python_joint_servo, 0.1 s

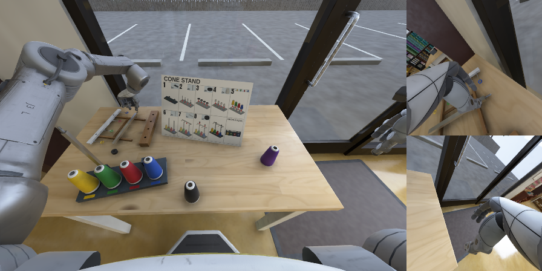R joints 106 127 -91 133 -105 87 -105, 364 -499 252, -1 0 -100, 64 -77 0, 60, tips 12 12 134, 26 89 136, 7 89 135, -11 43 71. L joints 94 40 -125 42 -85 72 -77, 788 399 65, 1 5 -100, -16 -99 -5, 12, tips 15 -30 134, 17 -70 136, 7 -47 80, -11 -43 71. Torso joints 651. Base. Camera 134 -3 548, 67 -1 -74, -2 -100 0
right.servo_j([1.846, 2.221, -1.590, 2.323, -1.826, 1.522, -1.826])
right.gripper.move(0.060)
right.move_thumb(0.012, 0.012, 0.134)
right.move_index(0.026, 0.089, 0.136)
right.move_middle(0.007, 0.089, 0.135)
right.move_ring(-0.011, 0.043, 0.071)
left.servo_j([1.646, 0.695, -2.190, 0.729, -1.488, 1.255, -1.349])
left.gripper.move(0.012)
left.move_thumb(0.015, -0.030, 0.134)
left.move_index(0.017, -0.070, 0.136)
left.move_middle(0.007, -0.047, 0.080)
left.move_ring(-0.011, -0.043, 0.071)
torso.move(0.651)
base.move(0.000, 0.000, 0.000)

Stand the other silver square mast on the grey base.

right.gripper.move(0.061)
right.move_thumb(0.012, 0.013, 0.134)
left.servo_j([1.629, 0.695, -2.193, 0.745, -1.501, 1.229, -1.325])
left.move_thumb(0.016, -0.030, 0.134)
left.move_index(0.017, -0.071, 0.136)
left.move_ring(-0.011, -0.044, 0.071)
